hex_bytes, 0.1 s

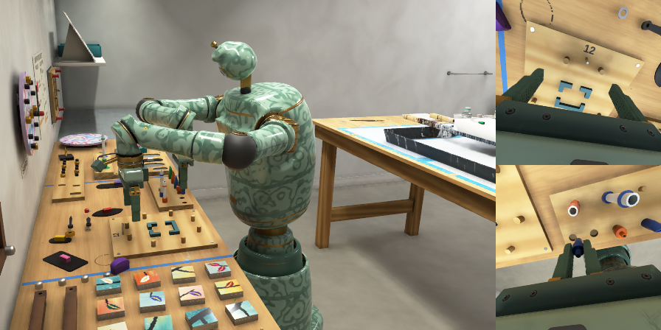R -196 481 1399, 0 100 -1, -33 1 94, 18. L -298 469 1147, 0 100 0, -40 0 92, 110. Base. Camera 557, 1 28 96, 100 -3 0

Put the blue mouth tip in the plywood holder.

8429497B3800800800FFF800800800800800800000800800800
